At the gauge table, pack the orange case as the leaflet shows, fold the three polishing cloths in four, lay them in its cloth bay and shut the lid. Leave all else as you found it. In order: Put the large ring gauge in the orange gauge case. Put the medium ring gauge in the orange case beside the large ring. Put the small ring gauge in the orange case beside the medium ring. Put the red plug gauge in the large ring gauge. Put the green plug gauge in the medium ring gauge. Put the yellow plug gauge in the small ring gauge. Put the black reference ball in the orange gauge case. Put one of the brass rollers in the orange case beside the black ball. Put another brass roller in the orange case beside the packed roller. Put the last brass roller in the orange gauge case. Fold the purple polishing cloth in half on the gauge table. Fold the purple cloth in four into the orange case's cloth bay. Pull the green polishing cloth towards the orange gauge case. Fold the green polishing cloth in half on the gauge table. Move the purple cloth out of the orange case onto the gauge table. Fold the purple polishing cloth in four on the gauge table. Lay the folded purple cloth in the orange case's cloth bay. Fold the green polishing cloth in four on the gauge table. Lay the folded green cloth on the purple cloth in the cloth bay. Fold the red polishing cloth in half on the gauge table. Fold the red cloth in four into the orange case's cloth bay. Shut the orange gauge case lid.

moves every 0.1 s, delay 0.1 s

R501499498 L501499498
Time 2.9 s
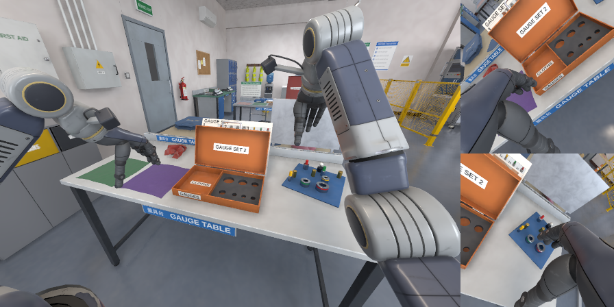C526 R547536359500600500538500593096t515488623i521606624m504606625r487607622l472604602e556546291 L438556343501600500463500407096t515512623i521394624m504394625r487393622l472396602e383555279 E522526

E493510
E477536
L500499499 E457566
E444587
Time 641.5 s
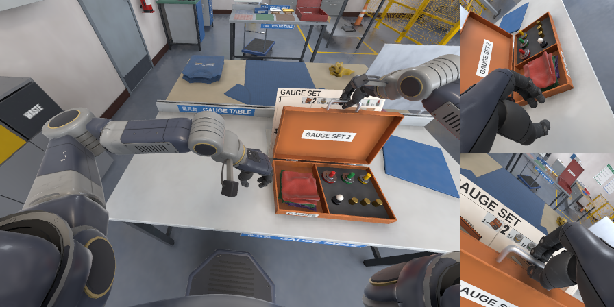C552 R597582370503597526509474596000t515539624i523553625m506552624r490540564l479539558e623553260 L515606307500600500401500483026t515474624i524433625m506432625r490460566l478461560e413564316 E505552

Ri500497499r500500497l501500498
Rm500498499l501500498
Rr500500497l500500498
Rr500500497l500500498
Rl500500498
Rr500501497l500501498
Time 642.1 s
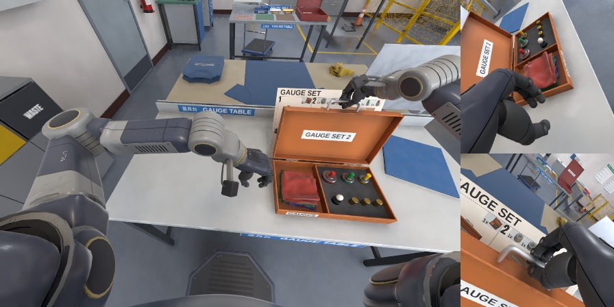C552 R597582370503597526509474596000t515540624i523552625m506551624r490540560l479539554e623553260 L515606307500600500401500483026t515474624i524433625m506432625r490460566l478461560e413564316 E505552

Rl500501498
hold
Rr500501499l500501499
Rl500501499
Rr500502499
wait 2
R498496497501500500500r499501499
R498495494e501496495
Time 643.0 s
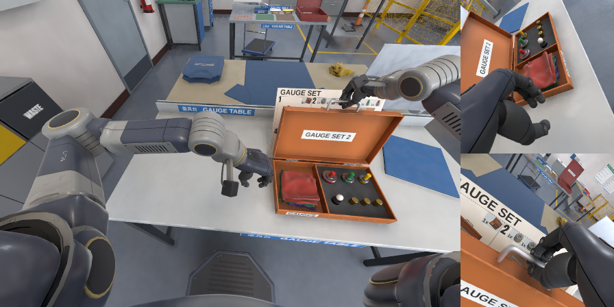C552 R597582370503597526509474596000t515540624i523552625m506551624r490542556l478541551e623553260 L515606307500600500401500483026t515474624i524433625m506432625r490460566l478461560e413564316 E505552

R498494492502499500500
R497493489i499496499
R497493488502500500500
R497494488
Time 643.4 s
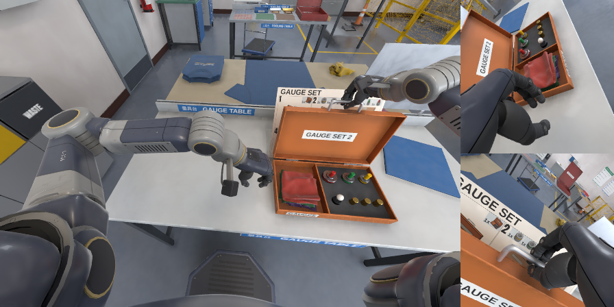C552 R596580367503596527508472596000t515540624i524553625m506551624r490543556l478541551e624552256 L515606307500600500401500483026t515474624i524433625m506432625r490460566l478461560e413564315 E505552

R497493490501500500500
R498494492
R498495495
hold
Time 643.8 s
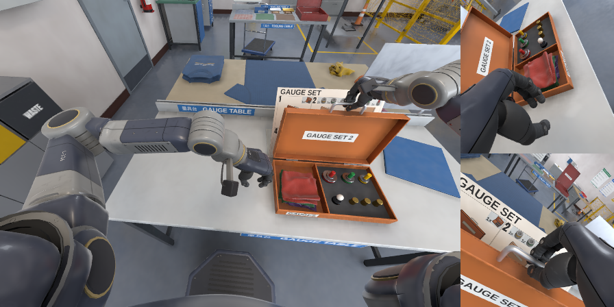C552 R596579363503596529509471595000t515539624i523553625m506551624r490543556l478541551e625552252 L515606307500600500401500483026t515474624i524433625m506432625r490460566l478461560e413564315 E505552

hold
R498496495501500500500
R497497490502500500500
R497496485502500499500
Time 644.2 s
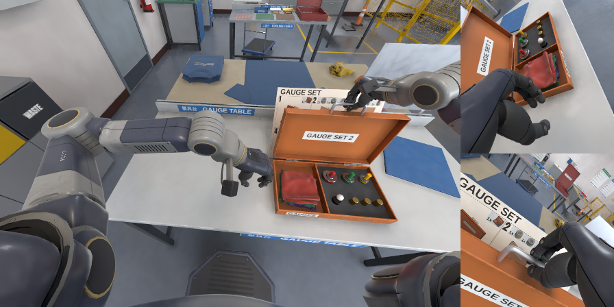C552 R596579362502596529509470595000t515539624i523553625m506551624r490543556l478541551e625552251 L515606307500600500401500483026t515474624i524433625m506432625r490460566l478461560e413564315 E505552

R497496483502500499500e502499485
R496496480502500500500e502501482
R496497478502500500500e502503479
R496497477502500500500e501503479
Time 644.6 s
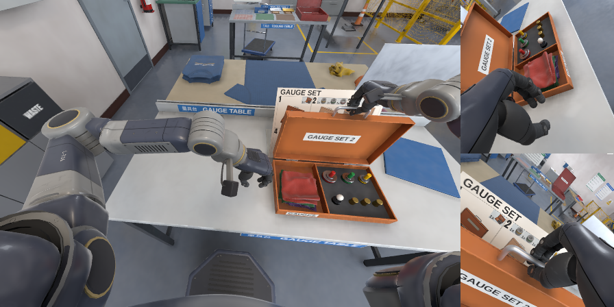C552 R595578356503594533509467594000t515540624i523552625m506551624r490543556l478541551e626554244 L515606307500600500401500483026t515474624i524433625m506432625r490460566l478461560e413564315 E505552

R496498477502500500500e500505480 L499499499
R496499477503500500500e499508479
R496500477503500499500e499507477
R496500477502500499500e498506477
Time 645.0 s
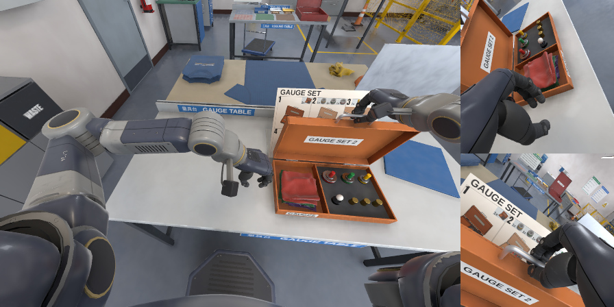C552 R594578346503593537509463592000t515540624i523552625m506551624r490543556l478541551e626556234 L515606307500600500401500483026t515474624i524433625m506432625r490460566l478461560e413564315 E505552

R496501477502500500500e497508476
R496502478503500500500e496510475
R497503478503499500500e493510477
R497504478502499499500e493511476
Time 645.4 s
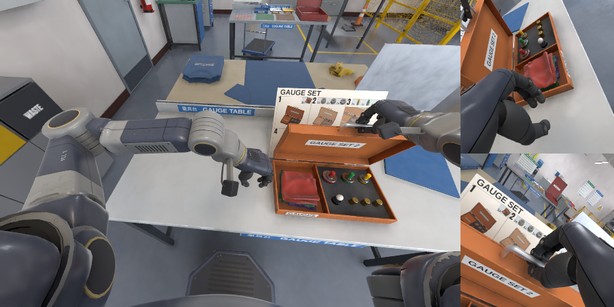C552 R593579337504591541509459591000t515540624i523552625m506551624r490543556l478541551e624560223 L515606307500600500401500483026t515474624i524433625m506432625r490460566l478461560e413564316 E505552

R496504478502500499500t501509497i499495498m500498499e492511477
R497505478502500500500e490512475
R497506479503500500500m500497499e487520476
R497505481e485550488
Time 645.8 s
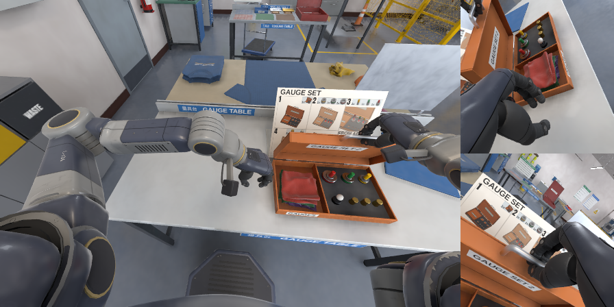C552 R593582328504590544508455589000t515541624i523552625m506551624r490543556l478541551e620566212 L515606307500600500401500483026t515474624i524433625m506432625r490460566l478461560e413564316 E505552

R497504484501500500500e479575506
R497504486501500500500e472577514
R497506484501500499500e462573518
R497508481e453569521
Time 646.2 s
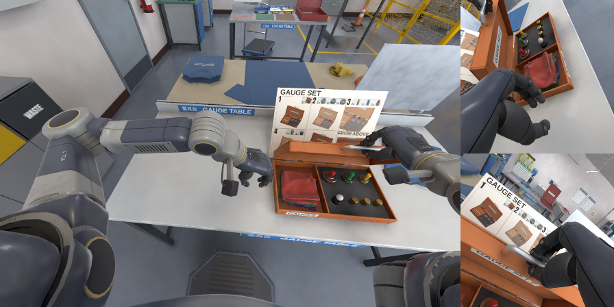C552 R592586321504588548508452587000t515541624i523552625m506550624r490543556l478541551e605602213 L515606307500600500401500483026t515474624i524433625m506432625r490460566l478461560e413564316 E505552

R497509480501500500500e445560524
R497510480e443549525
R497511480e445539525
R497512481500500500500e447529524
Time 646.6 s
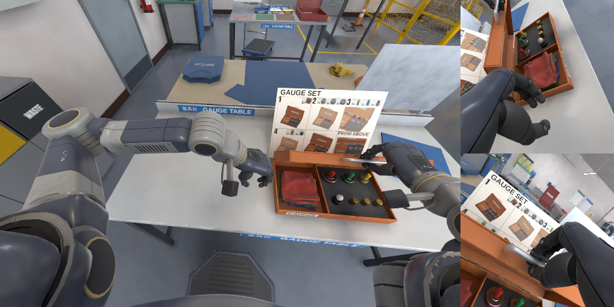C552 R591590314504587549508451587000t515541624i523552625m506550624r490543556l478541551e585622221 L516606307500600500401500483026t515474624i524433625m506432625r490460566l478461560e413564316 E505552

R497512482501500500500e447520523
R497512482e451515521
R497513483500499499500e455509520
R497514483500499499500e458505519
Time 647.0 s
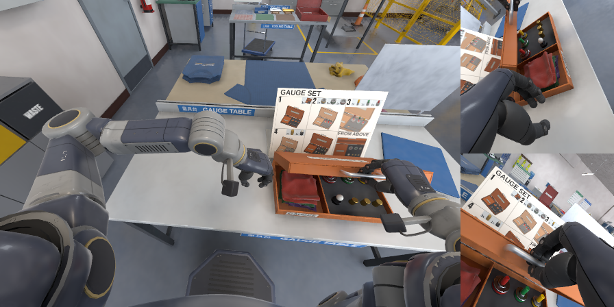C552 R591596306505586551509449586000t515541624i523552625m506550624r490543556l478541551e560631232 L516606307500600500401500483026t515474624i524433625m506432625r490460566l478461560e413564316 E505552

R497515484501500500500e460501517
R497515484i499495498
R498515485501500500500t502509497
R498515486e471495511
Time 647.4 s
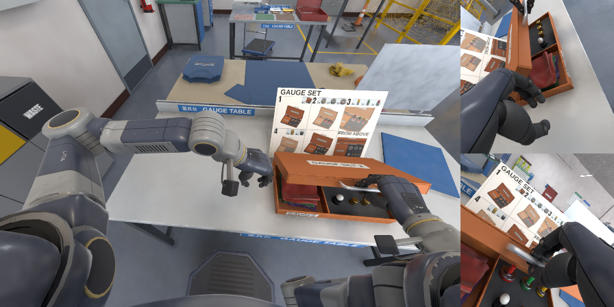C552 R590603300505585552508448585000t515541624i523552625m506550624r490543556l478541551e541632241 L516606307500600500401500483026t515474624i524433625m506432625r490460566l478461560e413564316 E505552

R498516486e475494506
R497517487501499500500e476493504
R498517488e479495503
R498517488501500499500e481494501
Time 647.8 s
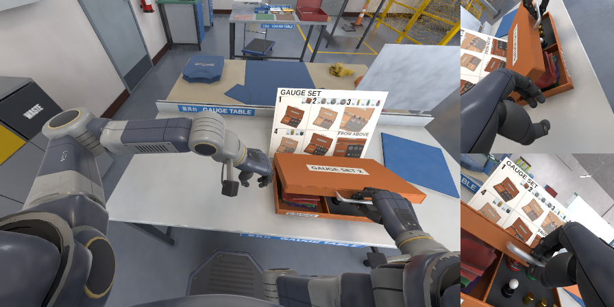C552 R590612295505584553508446584000t515541624i524552625m506550624r490543556l478541551e529629245 L516606307500600500401500483026t515474624i524433625m506432625r490460566l478461560e413564315 E505552

R498518489e482494499
R498518490501500500500e485495497
R499518491e487495496
R499518492501500500500e488495494
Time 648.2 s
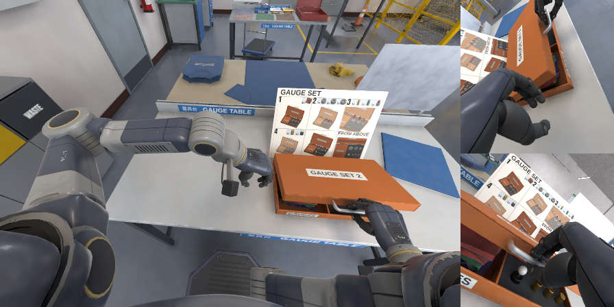C552 R589620291505584555508445583000t515541624i524552625m506550624r490543556l478541551e521626245 L516606307500600500401500483026t515474624i524433625m506432625r490460566l478461560e413564315 E505552

R499517493e490496492
R499515494e493497491
R499512495501499500500e494498493
R499510495e496498494
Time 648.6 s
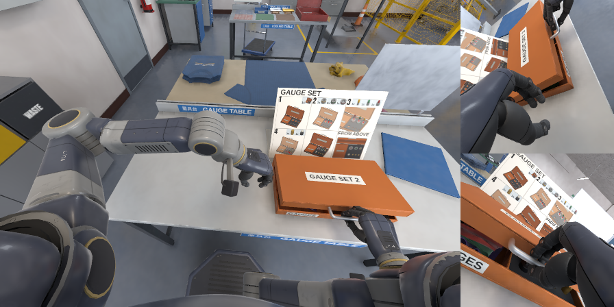C552 R589629288505583556508444582000t515541624i524552625m506550624r490543556l478541551e516623241 L516606307500600500401500483026t515474624i524433625m506432625r490460566l478461560e413564316 E505552

R499507496e497499497
R499504497
hold
R500499498
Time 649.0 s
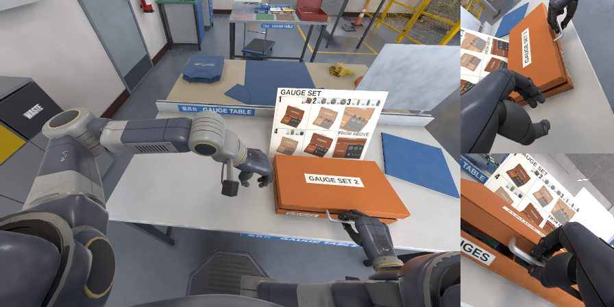C552 R589633288505583556507444582000t515541624i524553625m506551624r490543556l478541551e515623240 L516606307500600500401500483026t515474624i524433625m506432625r490460566l478461560e413564315 E505552

hold
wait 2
R500500498
R500502498501501499500i498493497
R501503498
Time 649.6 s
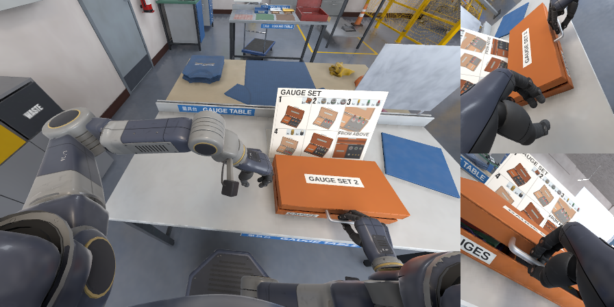C552 R589633288505582556507443582000t515541624i524553625m506551624r490543556l478541551e514623240 L516606307500600500401500483026t515474624i524433625m506432625r490460566l478461560e413564316 E505552

R501504498
R501504498
R501504498
R501504498t501506498
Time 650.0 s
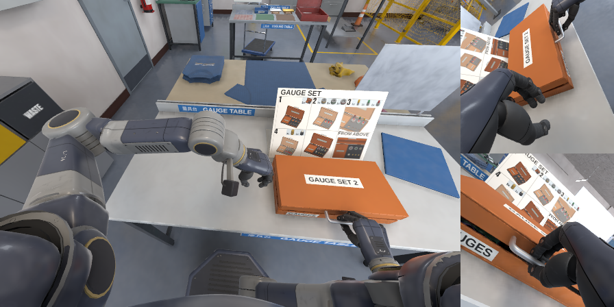C552 R589635288506582557507443582000t516543624i524553625m506551624r490543556l478541551e514622240 L516606307500600500401500483026t515474624i524433625m506432625r490460566l478461560e413564316 E505552

R500497499t500508497i498494498
Ri499495499
hold
hold
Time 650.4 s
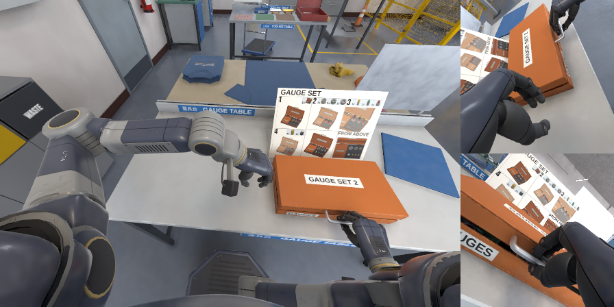C552 R589635288506582557508443582000t515543623i523553625m506551624r490543556l478541551e514622240 L516606307500600500401500483026t515474624i524433625m506432625r490460566l478461560e413564316 E505552

hold
R501499499
hold
R501500498
R501501498
R501502499
R501502499
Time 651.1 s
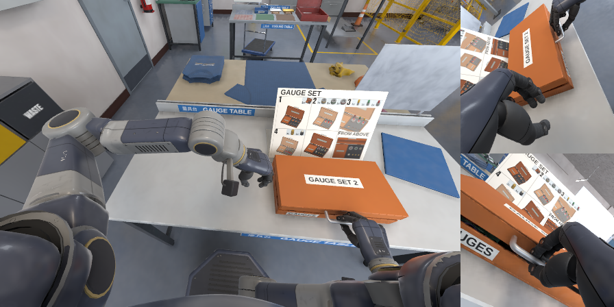C552 R589635287506582557507443582000t516543623i524554626m506551624r490543556l478541551e514622240 L516606307500600500401500483026t515474624i524433625m506432625r490460566l478461560e413564316 E505552

R501503499
R501503499
R501503499
R501504498
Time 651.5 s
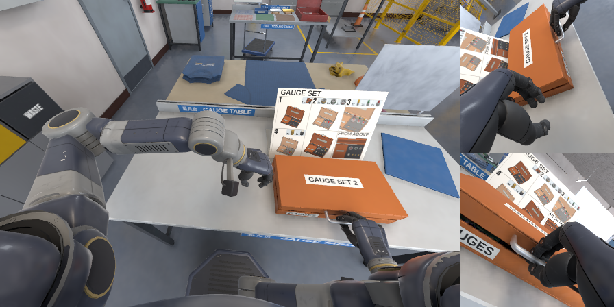C552 R589636288506582557507443582000t516544623i524554626m506551624r490543556l478541551e514622240 L516606307500600500401500483026t515474624i524433625m506432625r490460566l478461560e413564316 E505552

R501505498
hold
R501505499
R501506499
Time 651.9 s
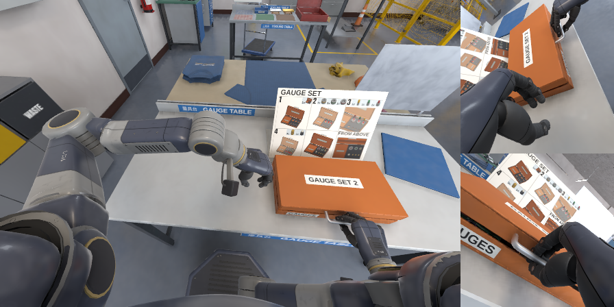C552 R589637288506582557507443582000t516545623i524555626m506551624r490543556l478541551e514622240 L516606307500600500401500483026t515474624i524433625m506432625r490460566l478461560e413564316 E505552

R501505498t500506498
R501504498
R501499499
hold
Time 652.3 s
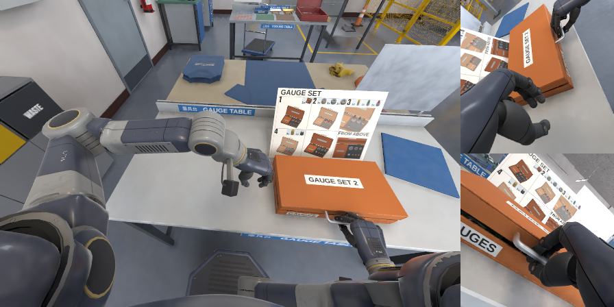C552 R589638288506582557507443582000t516545623i525555626m506551624r490543556l478541551e513622240 L516606307500600500401500483026t515474624i524433625m506432625r490460566l478461560e413564316 E505552

hold
R501501498
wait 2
Rt499500500i499496498m500499500r500500501 Lt504498501i500495501m500499501
Rr500499502l501500502 Lt527486498i501478501m500488503r500501505l500500501
Rr500499503l501499503 Lt547467486i503450492m500458503r498491534l500500514
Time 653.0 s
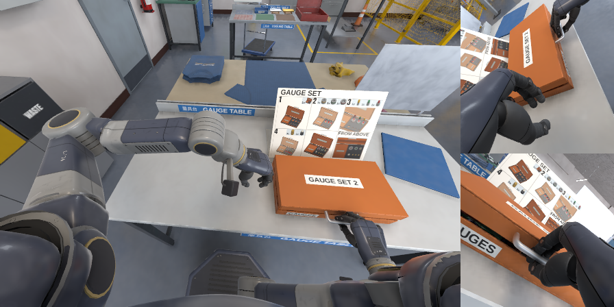C552 R589637288506582557507443582000t516544623i524555626m506552625r490543556l478541551e513622240 L516606307500600500401500483027t517473625i524430626m506432625r490460566l478461560e413564316 E505552

Rr500499503 Lt548449469i502439479m499430488r494449554l493477540
Lt523441457i501450474m498432477r493405533l483435537
Rr500500501l500500501 Lt494449460i500472479m498458478r494404499l479422514
Rr500500501 Lt487469475i500488489r498440477l486438488
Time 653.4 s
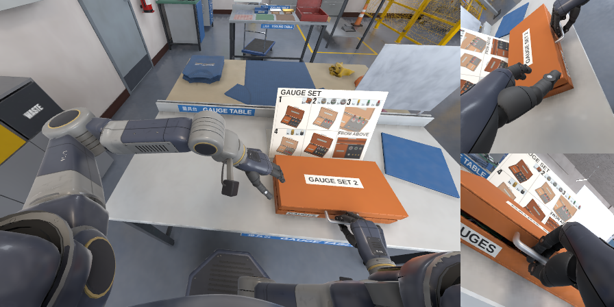C552 R589637288506582557507443582000t516543624i524555626m506552625r490541559l479540554e513622240 L516606307500600500401500483040t570417591i526366606m505359614r483394621l468423605e413564316 E505552

Lt494489490i499500501m500498498l495473484
Lt499505504i494521517m499523514r500503502l500493494
Lt495522513i490553528m499570516r502543521l502516510
Lt483535513i492580521m501598483r505589505l511559512
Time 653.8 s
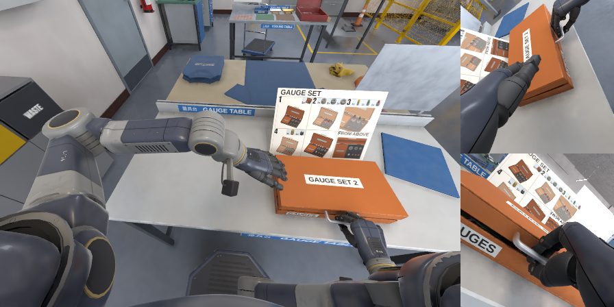C552 R589637288506582557507443582000t516543624i524555626m506552625r490542560l478541554e513622240 L516606307500600500401500483018t559400578i523371610m504364616r483360603l459381588e413564316 E505552

Lt471545503i497568509m502579455r507591467l517578483
Lt471538495i500541499m503538453r506560450l514561461
Lt479526495i501517497l510525461
Lt490511497i501509497m500501492
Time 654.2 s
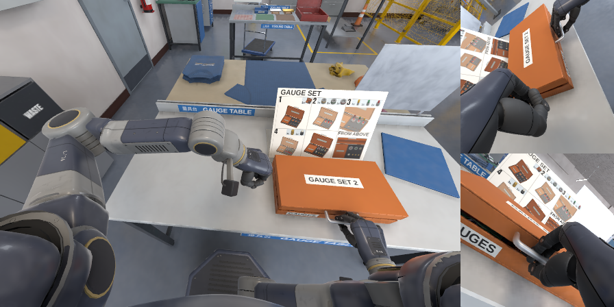C552 R589637288506582557507443582000t516543624i524555626m506552625r490542560l478541554e513622240 L516606307500600500401500483000t530447584i517446626m506456579r490459576l476461571e413564316 E505552

Lt495504498i501505498m500500497r500501494l501500494
R500500499 Lt497502499i500502500r500500495
Lt498502498i499500500
hold
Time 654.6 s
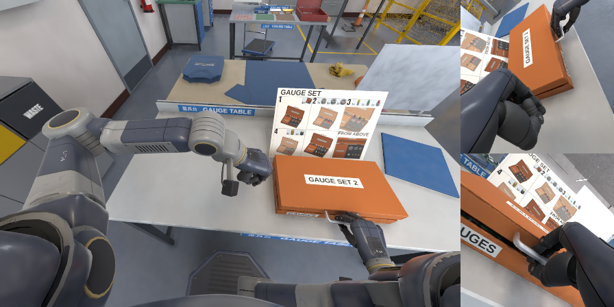C552 R589637288506582557508443582000t516543624i524555626m506552625r490542560l478541554e513622240 L516606307500600500401500483000t522455582i517451625m506456574r490460567l477461560e413564316 E505552

Li500501500
Rt500501499i499496499m500500499l501499501
R501500499t500496500i499501500m500504500r500500502l501499502 L501500499500500499500i500501500
R502500498t499489501i500506500m500510501l501498503 L502501499i500501500
Rt499486501i500509500m500512501r500500502l501498503 L503501498500500498500
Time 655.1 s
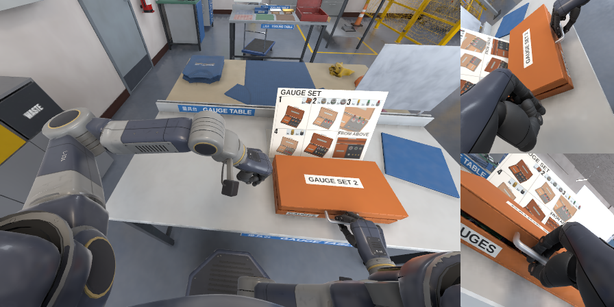C552 R589637288506582557507443582000t516543623i524556626m506552624r490541561l479540555e513622240 L516606307500600500401500483000t521456580i517452625m506456574r490460566l477461560e413564316 E505552

R501498499501500500500i500508500r500500502l500499502 L505501498
Rm500505500r500500502l500500502 L506502499500500498500
R501497500m500505501r500500502 L507503499500500497500
R500497501m500505501r500500502 L508503499500501497500
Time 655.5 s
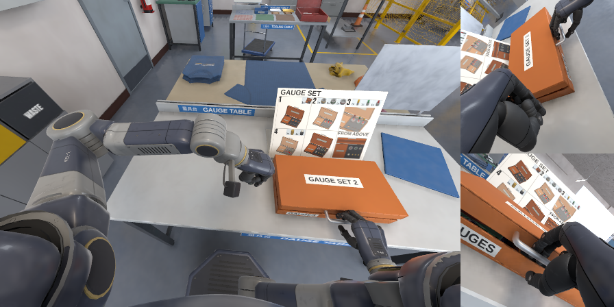C552 R589637287506582557508442581019t515529624i524565626m506561625r490541563l479538558e514622241 L518607307503600500401503483000t521456580i517453624m506456574r490460566l477461560e414566316 E505552

R500496500m500506501 L509503498499501497500
R500495499r500499501 L512503498499500496500
R500494497m500507501r500499501 L516504498500500495500
R499493495 L520505497500500494500
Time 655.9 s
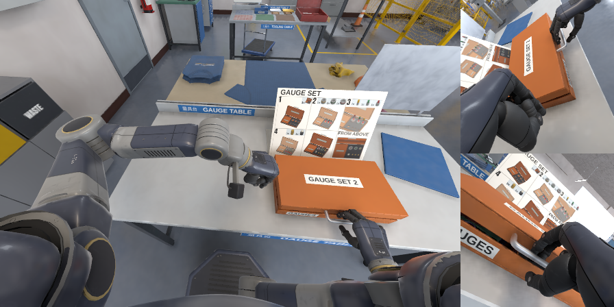C552 R589636287506582557508442581020t515529624i524565626m506563625r490541565l479538559e514622241 L523608307508600498402508484000t521456580i517453624m506456574r490460566l477461560e416569317 E505552

R499492494m500504501 L524506496499500494500e515511504
R499490492m500499500 L527507496499501494500e518511504
R500489491i500499500m500497500 L528507496500501493500e519515502
R500489492 L528507496500501493500e519514502
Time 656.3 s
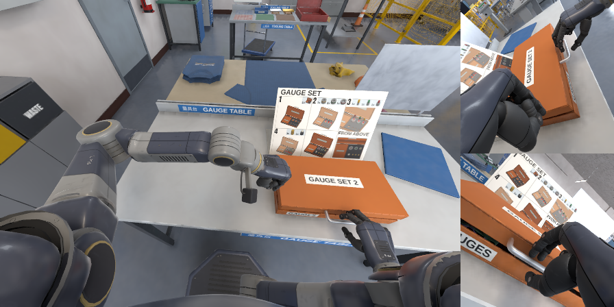C552 R589632285506582557508442581023t515529624i524565626m506568626r490540566l479538559e515623241 L533611306517599497403516485000t521456580i517453624m506456574r490460566l477461559e423575318 E505552

R500488492m500498500 L528507496500500494500
R503486493499500500500 L529506497500500495500
R507485493498500501500 L531506497500500495500
R511483493497499501500 L532506497500500495500
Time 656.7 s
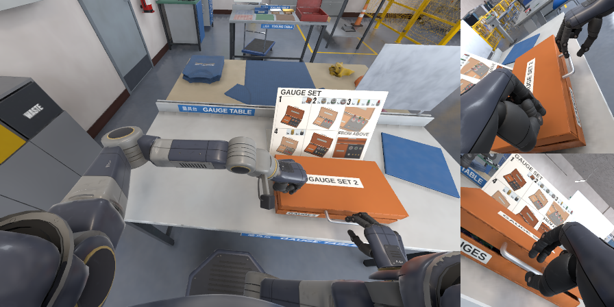C552 R589626281506582557508443582021t515529624i524564626m506565625r490540566l479538559e518625242 L546614304525597497404525485000t521456580i517453624m506456574r490460566l477461559e432580319 E505552

R514481492496499501500 L532506496500500496500e526508500
R517480492496500501500 L531506496500500496500e526505500
R518480493496500501500 L528506497500501496500
R517481494495500501500 L523506498
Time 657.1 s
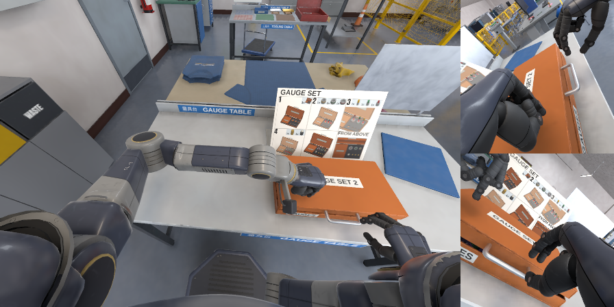C552 R595619278505585552508448585021t515529624i524564626m506565625r490540566l479538559e533630241 L561617303531595496406530486000t521456580i517453624m506456574r490460566l477461559e444584319 E505552

R516482495495500500500 L518505498500500498500
R515483497496500500500 L513505498
R514484498496500500500e535499492 L510506498
R513486498496500500500e532497486 L508506498
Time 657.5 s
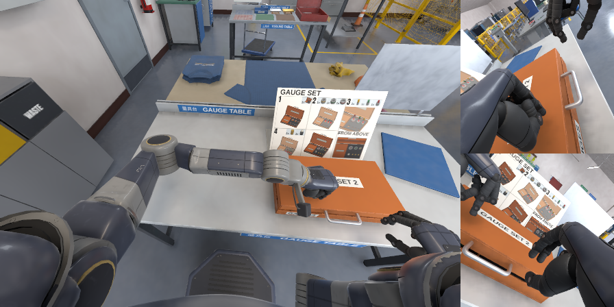C552 R603611276504589546508454588021t515529624i524564626m506565625r490540566l479538559e552632241 L570620302534594496407533486000t521456580i517453624m506456574r490460566l477461559e451586318 E505552

R513487497496500501500e530496486 L506507499
R513487499496500501500e531494487 L504507498
R512489499496500500500e525494490 L502505499
R506494499e513496495 L500502499
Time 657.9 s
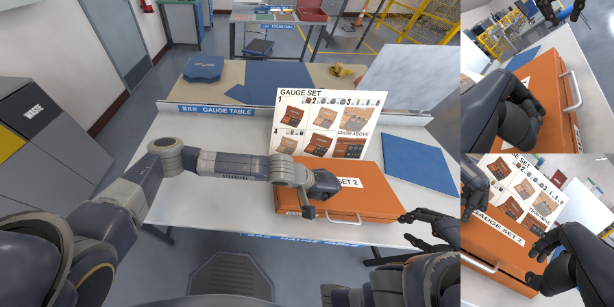C552 R609605276503592539509460591021t515529624i524564626m506565625r490540566l479538559e567631235 L573623302534594496407533486000t521456580i517453624m506456574r490460566l477461559e454588317 E505552

hold
hold
hold
hold
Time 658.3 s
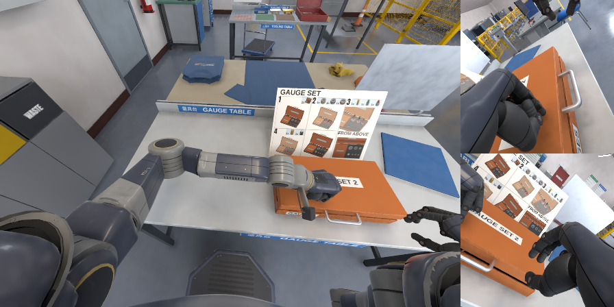C552 R611604276503593538508462592021t515529624i524564626m506565625r490540566l479538559e570630234 L573624302534594496407533486000t521456580i517453624m506456574r490460566l477461559e455588317 E505552

L500502499
L500504500
L499504499
L498503499
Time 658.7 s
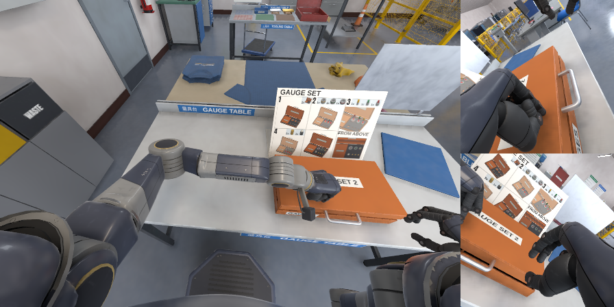C552 R611604276503593538508462592021t515529624i524564626m506565625r490540566l479538559e570630234 L574625302534594496407533486000t521456580i517453624m506456574r490460566l477461559e455589317 E505552

L499503499
L499503499
L499503499
L499503499
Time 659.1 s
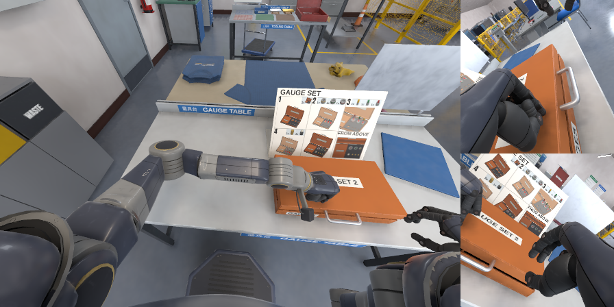C552 R611604276503593538508462592021t515529624i524564626m506565625r490540566l479538559e570630234 L573627302534594496407533486000t521456580i517453624m506456574r490460566l477461559e455590316 E505552

L499503499
L499504499i500498501
R499499500 L499505499
L499505500
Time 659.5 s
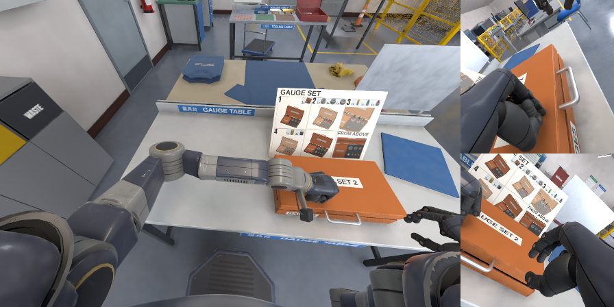C552 R611604276503593538508462592021t515529624i524564626m506565625r490540566l479538559e570630234 L574627302534594496407534486000t521456580i517453624m506456574r490460566l477461559e455590316 E505552

L499507499i499498501
L499508499
L499508499i499497501
L499509500
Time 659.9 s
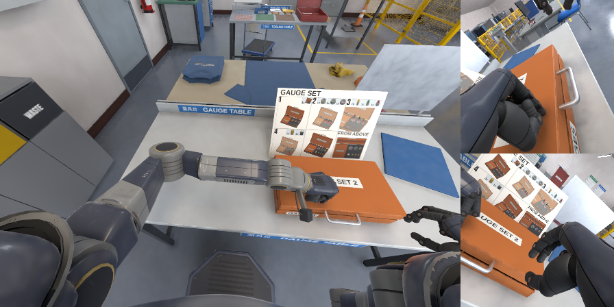C552 R611604276503592538508462592021t515529624i524564626m506565625r490540566l479538559e570630234 L574628302535594496407534486000t521456580i517453624m506456574r490460566l477461559e455591316 E505552

L499510500
L499511500i499496501
L499512500
hold
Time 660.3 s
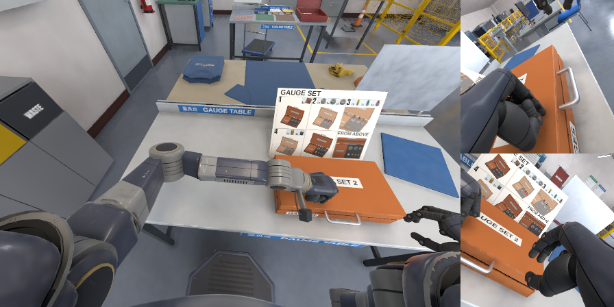C552 R611604276503592538508462592021t515529624i524564626m506565625r490540566l479538559e570630234 L574628302536593495407535486000t521456580i517453624m506456574r490460566l477461559e455591316 E505552

Li499496501
hold
hold
R502499498t500494500i500507500m500506500 L499497499
R504499497t500485500i500515500m500515500 L499487499i499494502
